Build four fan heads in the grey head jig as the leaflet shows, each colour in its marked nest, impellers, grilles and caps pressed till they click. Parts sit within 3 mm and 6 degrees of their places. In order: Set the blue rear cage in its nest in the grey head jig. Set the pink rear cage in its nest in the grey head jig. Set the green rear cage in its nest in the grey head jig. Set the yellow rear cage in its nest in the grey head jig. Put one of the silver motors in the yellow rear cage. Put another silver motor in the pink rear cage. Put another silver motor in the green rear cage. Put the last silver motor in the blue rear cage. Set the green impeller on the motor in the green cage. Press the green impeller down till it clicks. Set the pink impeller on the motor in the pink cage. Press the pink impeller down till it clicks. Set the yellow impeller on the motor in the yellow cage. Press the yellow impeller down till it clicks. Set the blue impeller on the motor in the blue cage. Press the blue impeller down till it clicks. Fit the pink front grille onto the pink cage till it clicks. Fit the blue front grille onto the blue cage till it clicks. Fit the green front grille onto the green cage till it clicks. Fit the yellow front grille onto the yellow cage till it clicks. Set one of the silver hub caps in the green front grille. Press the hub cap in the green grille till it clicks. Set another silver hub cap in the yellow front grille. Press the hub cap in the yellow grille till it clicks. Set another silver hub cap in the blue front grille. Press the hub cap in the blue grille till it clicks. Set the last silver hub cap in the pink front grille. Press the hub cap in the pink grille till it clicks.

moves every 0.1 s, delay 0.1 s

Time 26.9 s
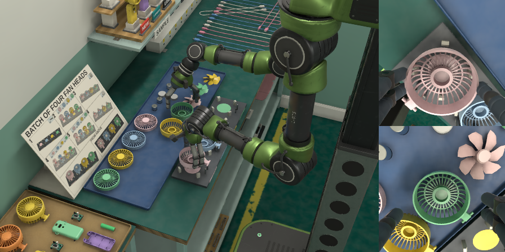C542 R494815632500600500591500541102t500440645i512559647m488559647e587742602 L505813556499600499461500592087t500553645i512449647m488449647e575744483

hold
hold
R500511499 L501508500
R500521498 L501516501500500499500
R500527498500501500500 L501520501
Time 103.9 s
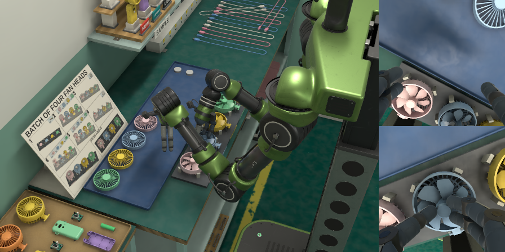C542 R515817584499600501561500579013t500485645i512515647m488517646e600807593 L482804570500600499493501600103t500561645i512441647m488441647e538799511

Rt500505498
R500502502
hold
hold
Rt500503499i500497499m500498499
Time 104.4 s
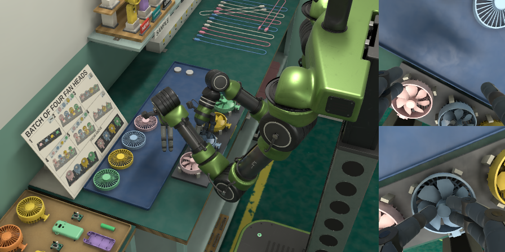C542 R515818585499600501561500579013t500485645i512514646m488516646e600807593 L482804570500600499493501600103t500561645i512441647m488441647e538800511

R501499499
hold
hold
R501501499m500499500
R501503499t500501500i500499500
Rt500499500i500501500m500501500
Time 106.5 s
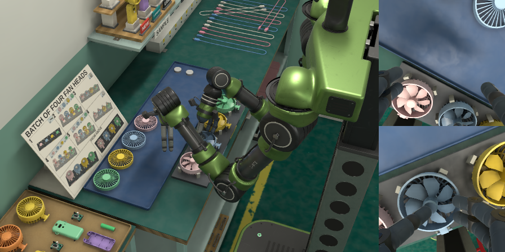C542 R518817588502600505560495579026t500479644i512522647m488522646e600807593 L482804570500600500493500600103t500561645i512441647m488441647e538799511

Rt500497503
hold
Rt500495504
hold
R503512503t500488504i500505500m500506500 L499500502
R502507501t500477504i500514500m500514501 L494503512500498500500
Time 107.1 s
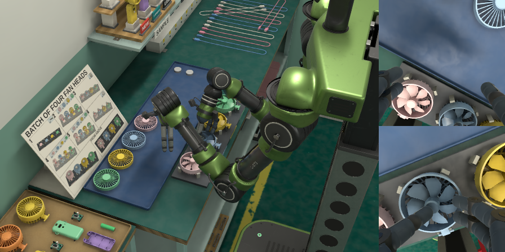C542 R518817588502600504560496580025t500480644i512522647m488522646e600807593 L482804570500600500493500600103t500561645i512441647m488441647e538799511

R501500499t500464502i500521500m500522500 L488507525500496500500
R499493501502502498500t500453499i500526500m500526500 L480513542500493500500
R497485508501504499500t500452493i500526500m500526500 L472517555500491500500
R494473529499512501500t500485498 L467519566501490500500
R492470549498520502500t500505501 L464521573501488501500
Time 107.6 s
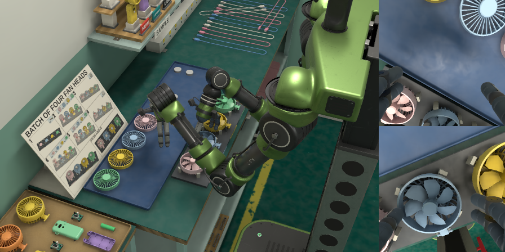C542 R518815590504600505562494578109t500427643i512553647m488554647e597807593 L475808583501600499486501599103t500561645i512441647m488441647e533795519

R491473557497523503500t500513503 L462523578501488501500
R491477554498521503500t500509502 L462524578501487501500
R493483541498516503500 L467521568501489501500
R496488529499512502500 L474516553501491502500
R498492516 L484509532
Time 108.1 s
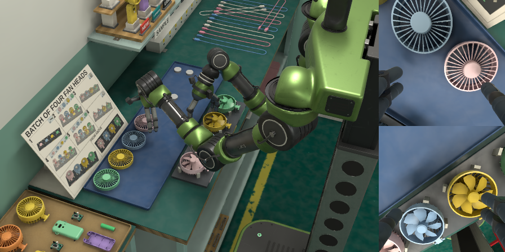C542 R514806609501600500580499560103t500439646i512559647m488559647e590805598 L460817611502600499471502596103t500561645i512441647m488441647e523781536

L492504516
hold
hold
hold
hold
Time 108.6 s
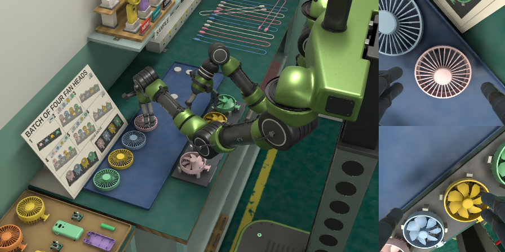C542 R514804612500600500583500556102t500439646i512559647m488559647e589805599 L457819618500600500468500595103t500561645i512441647m488441647e521778539

L501512501
L501523501
L501529501
L501526500
L501518500
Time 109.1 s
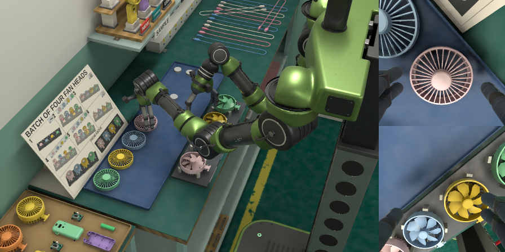C542 R514804612500600500583500556102t500439646i512559647m488559647e589805599 L457825618500600500468500595103t500561645i512441647m488441647e522779539

hold
hold
hold
hold
hold
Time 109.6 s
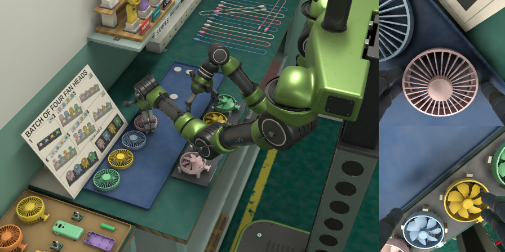C542 R514804612500600500583500556102t500439646i512559647m488559647e589805599 L457829618500600500468500595103t500561645i512441647m488441647e522779538

Lt500494500i500505500m500505500
hold
Lt500494500i500505500m500505500
Lt500494500i500505500m500505500
Lt500494500i500505500m500505500
Lt500499500i500505500m500505500
Lt500494501
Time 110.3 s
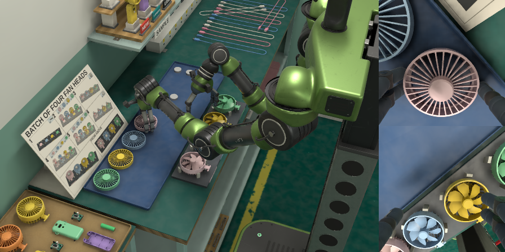C542 R514804612500600500583500556102t500439646i512559647m488559647e589805599 L457829618500600500468500595088t500553645i512448646m488448646e522779538

Lt500483500i500512500m500511500
Lt500472498i500519500m500518500
Lt500471497i500522500m500521500
L501496498t500471497i500524499m500523499
L501489498m500524499
L504483494
L509480487
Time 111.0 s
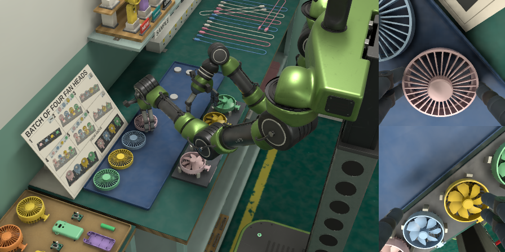C542 R514804612500600500583500556102t500439646i512559647m488559647e589805599 L458828618500600500468500595085t500550645i512448646m488448646e522779538

L518480476500501500500
L528481463
L538482451500502499500
L546483440500503499500
L551484433
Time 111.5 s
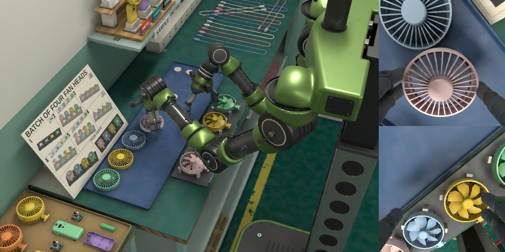C542 R514804612500600500583500556102t500439646i512559647m488559647e589805599 L468820605500600501469499595085t500550645i512448646m488448647e531790528

L554485429500503499500
R494501497 L555485427499503499500
R482504494 L556485427499503499500
R463508489 L556485427499503499500
R443513483 L556487427499503499500
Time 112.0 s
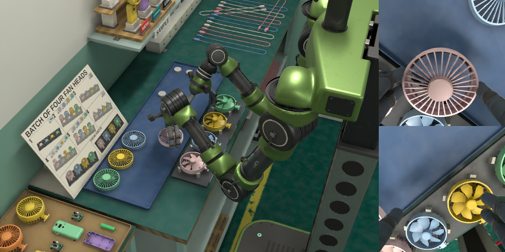C542 R509805610500600500583500556102t500439646i512559647m488559647e587804599 L489814578500600501473499596085t500550645i512448646m488448646e547803509

R427516479 L551490433499503499500
R418518476 L543492443
R414518474 L531495460
R413518474 L519497476499501500500
R413518474
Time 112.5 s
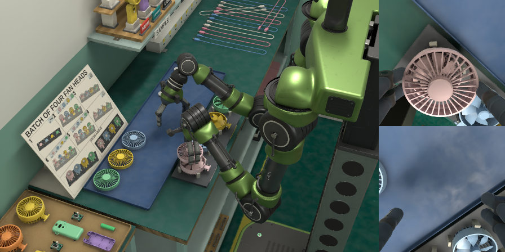C542 R479812602501600500583499556102t500439646i512559647m488559647e567798599 L504811557500600501476499597085t500550645i512448646m488448646e561807495

R413518474 L504499496
R421517476
R434514480
R454509486
R474504492
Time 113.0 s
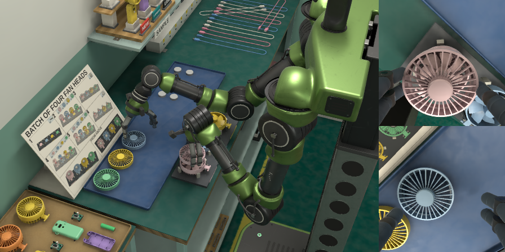C542 R450819593502600500583499556102t500439646i512559647m488559647e547785597 L505811556500600500476500597085t500550645i512448646m488448647e562807494

hold
R497500499
hold
hold
hold
hold
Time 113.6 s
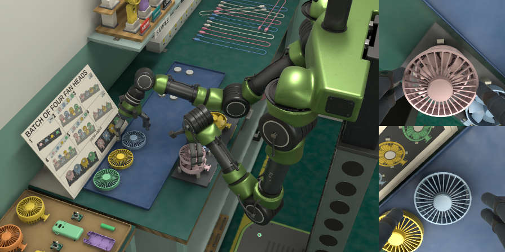C542 R447819592500600500583500556102t500439646i512559647m488559647e545783596 L505811556500600500476500597085t500550645i512448646m488448646e562807494

hold
R501499501
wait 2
R502511501 L502506502
R502522500 L502512503
R503529500 L502517503
R502527500 L502518502
R501518500 L502517501
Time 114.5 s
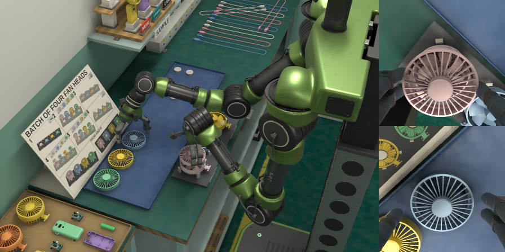C542 R447826593500600500583500556102t500439646i512559647m488559647e547785596 L505814557500600500476500597085t500550645i512448646m488448647e564807493

L501515500
L501513500
L501512500
L501512500
L501514500
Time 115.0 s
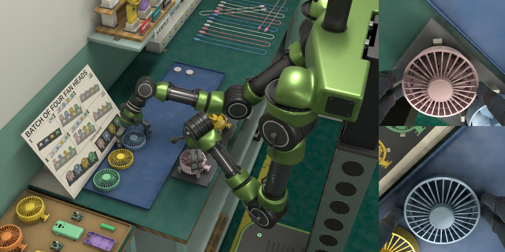C542 R447829593500600500583500556102t500439646i512559647m488559647e547785596 L505819557500600500476500597085t500550645i512448646m488448646e566807491

hold
hold
L501512499
L501512499
hold
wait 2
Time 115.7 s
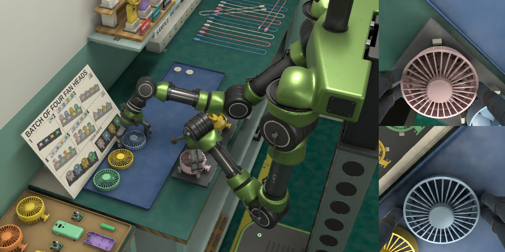C542 R447829593500600500583500556102t500439646i512559647m488559647e547785596 L505820558499600500476500597085t500549645i512447646m488447646e566807491

hold
hold
L501512499
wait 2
Rt500504500i500496500m500496500 L501506499t500486500i500512501m500512501
L501501500t500501500i500500501m500500501
Rt500504500i500496500m500496500 L501500500t500501500i500499500m500499500
R500499500t500504500i500496500m500496500 Lt500502500i500498500m500498500
Rt500504500i500496500m500496500 L501498500t500503500i500497500m500497500
Rt500504500i500495500m500496500 L501495500t500510500i500493500m500493500
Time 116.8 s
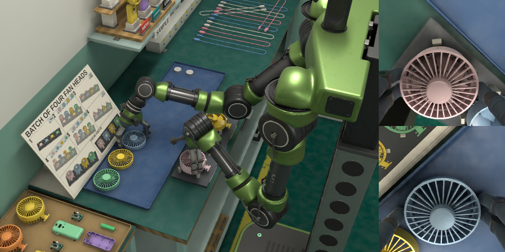C542 R447829593500600500583500556092t500445646i512554647m488554647e547785596 L505820558500600500476500597091t500552645i512444646m488445646e566807491

Rt500504500i500495500m500496500 L501489500
R501499500t500499500i500495500m500501500 L501480500i500498500m500498500
R501494500t500505500i500496500m500496500 L500469499t500502500i500501500
R505487500t500517500i500489500m500488500 L497462494500499500500
R519481498t500527498i500482500m500480500 L486464478500495500500t500499501
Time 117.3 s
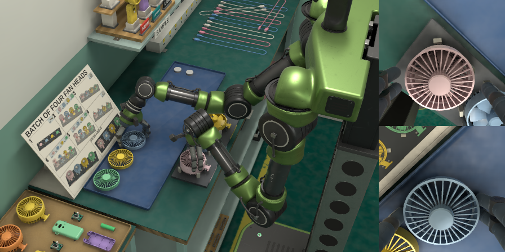C542 R447828593500600500583500556088t500446645i512551647m488552647e547785596 L505813557500600500476500597105t500561645i512440646m488440646e562807494

R537479496t500528497i500480499m500479499 L474473458500491500500
R557479493t500529497i500477499m500476499 L464484442499488500500
R572479491t500528497 L459491434499487500500
R582480490 L458496431499486500500
R587481490 L457497430499486500500
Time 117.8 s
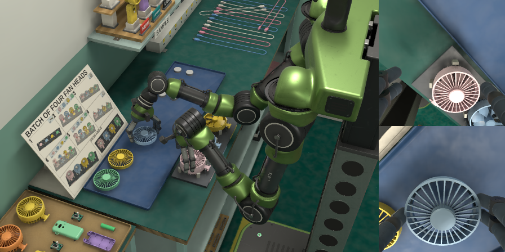C542 R464821591499600500583501556085t500449645i512551647m488552647e563795595 L494805540500600501464500593103t500560646i512440646m488440646e557806494

R588481491 L456498430499486500500
R588481491 L457499431499486500500
R588483490500500499500 L462499440499488500500
R587486490 L471500452499490500500
R576489491 L482500470
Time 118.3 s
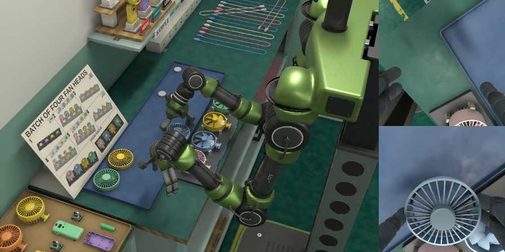C542 R497814587499600500583501556085t500449645i512551647m488552647e588805593 L477804515501600501448500585103t500560646i512440646m488440646e550805491

R561492494 L491500484
R539495496
hold
hold
R503500500
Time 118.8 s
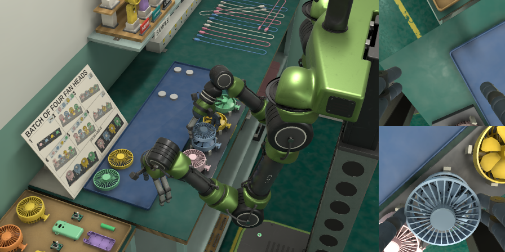C542 R516811585499600500583501556085t500449645i512551647m488552647e600807592 L474804509501600500445500583103t500560646i512440646m488440646e548805490

hold
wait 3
R502500500 L501499501
hold
hold
L501499501
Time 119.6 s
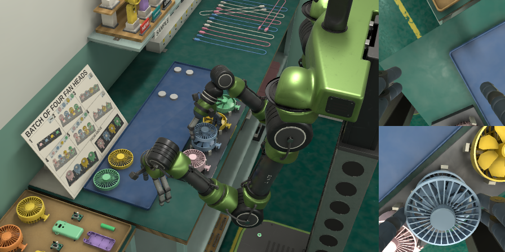C542 R516811585500600500583500556085t500449645i512551647m488552647e600807592 L474804509501600500445501583103t500560646i512440646m488440646e548805490

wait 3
R500505501
R499511502
R499516502
R499518501
R500517500
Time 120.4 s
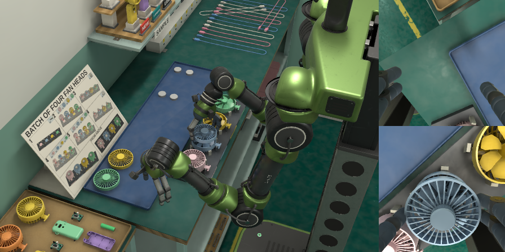C542 R516815586500600500583500556085t500449645i512551647m488552647e602807592 L474804509501600500445501583103t500560646i512440646m488440646e548805490

R501515500
R501513500
R501512500
R501512500
R501514500
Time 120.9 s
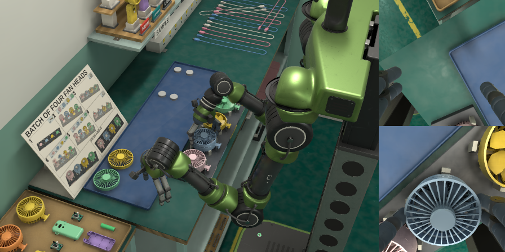C542 R515819586500600500583500556085t500449645i512551646m488552646e605807592 L474804509501600500445500583103t500560646i512440646m488440646e548805490

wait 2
R502512501
hold
R502512501
hold
R502511501t500521499i500482500m500482500 L499500502
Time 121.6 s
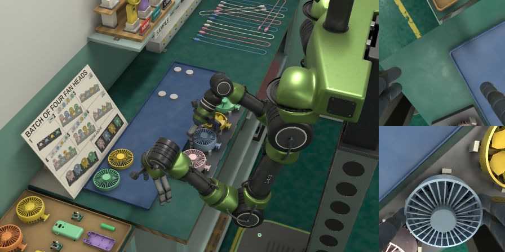C542 R515820586499600500583500556085t500450645i512551646m488553646e605807592 L474804509501600500445500583103t500560646i512440646m488440646e548805490

R502506500t500507500i500494500m500494500 L490503508
R501501500t500499500i500501500m500501500 L478506516500502500500
R501499500t500498500i500502500m500502500 L462511526500504500500
Rt500497500i500503500m500503500 L450514534500506501500
R501497500t500496500i500504500m500504500 L440518541500506501500
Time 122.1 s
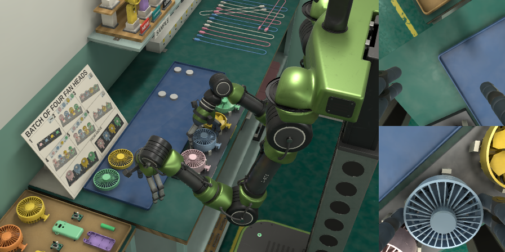C542 R515820586500600500583500556090t500447644i512554646m488555646e605807592 L464807515501600500447501585103t500560646i512440646m488440646e541803492

R502495500t500491501i500508501m500507501 L434520546500507501500
R502490500t500493501i500505501m500504501 L430521549501507501500
R501484500i500502500m500501500 L429521549501508501500
R501476500m500498500 L437519544501507501500
R501468501t500501500 L448516537500506502500
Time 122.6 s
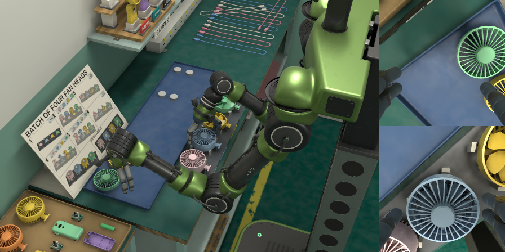C542 R515816586500600500583500556104t500439645i512559647m488560646e603807592 L438815533502600500456501590103t500560646i512440646m488440646e522794500

R504461510500503500500 L462511527500504502500
R508459524500506500500 L474507519
R514467546500511500500 L485504511
R519479566500515500500 L493502505501501501500
R523491581500519500500
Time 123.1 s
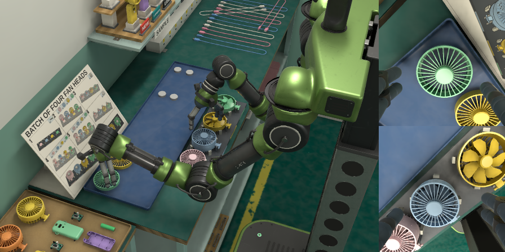C542 R518803597499600500588501548102t500440645i512559646m488559646e596806594 L427819541500600500459501591103t500560646i512440646m488440646e514789503

R525498587501520499500
R526501590501521499500
R526502590501521499500
R526502591501522500500
R526503591501522500500
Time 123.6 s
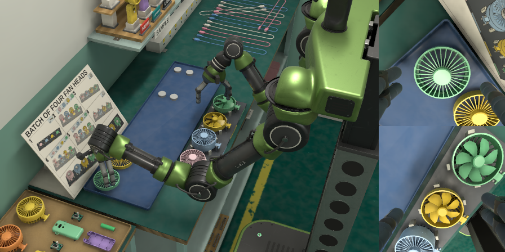C542 R527803631500600499597500522102t500440645i512559646m488559646e597806600 L427819541500600500459500591103t500560646i512440646m488440646e514789503

R526503591501522500500
R526503591501521499500
R526502591501521499500
R525502589501521499500
R522502577501518500500
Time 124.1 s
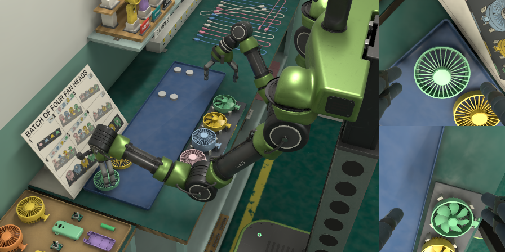C542 R536804666500600499600500494102t500440645i512559646m488559646e593804612 L427819541500600500459500591103t500560646i512440646m488440646e514789503

R517502561501515500500
R512501538
R506500520
hold
hold
